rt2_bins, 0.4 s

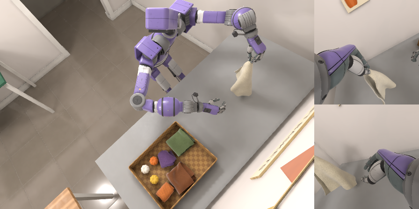R 578 -163 196, 10 87 -47, 99 -12 0, 23, tips 15 28 125, 21 66 125, 4 65 125, -13 66 122. L 612 62 369, 1 -15 -99, -98 17 -4, 0, tips 12 -37 125, 17 -53 126, 3 -51 126, -13 -47 122. Base. Camera 758 -675 1311, -40 22 -89, 77 61 -19

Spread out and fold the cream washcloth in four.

0 128 128 128 128 128 128 194 128 128 128 128 128 128 128 128 128 128 128 128 119 109 143 111 138 124 255 128 128 128 128 128 128 128 128 128 128 128 128 128 128 128
